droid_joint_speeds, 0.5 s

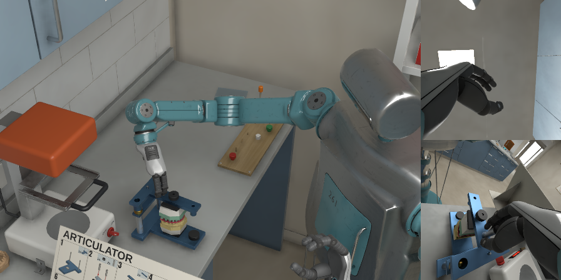R joints 56 51 -30 75 95 -98 -68, 484 -358 1064, 0 0 -100, 12 99 0, 20, tips 15 29 124, 24 64 125, 6 64 126. L joints 0 8 -1 138 6 25 -5, 384 216 1344, 85 -7 52, 53 9 -84, 36, tips 15 -21 124, 24 -72 126, 6 -72 125. Torso joints 386. Base. Camera 841 831 2207, -31 -72 -62, -92 40 0

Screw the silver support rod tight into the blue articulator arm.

[-0.01, 0.00, 0.00, 0.01, 0.00, 0.01, 0.02, 0.92, 0.000, 0.012, 0.000, 0.000, -0.013, 0.000, 0.000, -0.016, -0.002, 0.00, 0.00, 0.00, 0.00, 0.00, 0.00, 0.00, 0.62, 0.000, 0.000, 0.000, 0.000, 0.000, 0.000, 0.000, 0.000, 0.000, 0.000, 0.000, 0.000, 0.000]
